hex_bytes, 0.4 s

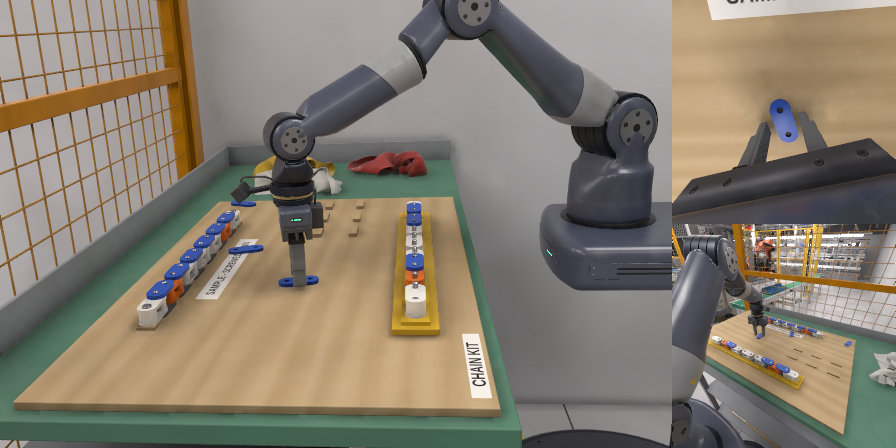R -81 392 1038, 0 100 0, -12 0 99, 42. Base. Camera 422, -1 29 96, 100 5 0

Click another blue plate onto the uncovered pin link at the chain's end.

8098038207FD7FC7E3FBD800800800
